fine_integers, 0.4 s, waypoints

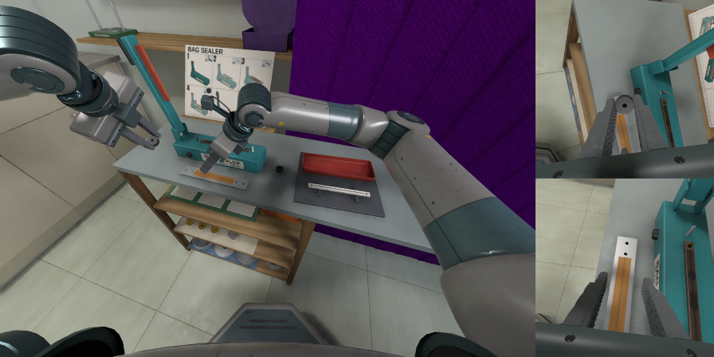R 548 189 71, 18 59 -79, 96 -28 0, 51. L 528 317 169, 52 9 -85, 83 -31 47, 26. Base. Camera 134 3 449, 68 1 -73, 1 -100 0
54775,18858,7084,-21221,-15850,-7363,5142,52823,31702,16898,22472,16799,7142,2568,0,0,0

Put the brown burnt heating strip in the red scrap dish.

60617,15065,12391,-21222,-15861,-7362,3866,52823,31694,16906,22455,16800,7160,0,-1,-1,0
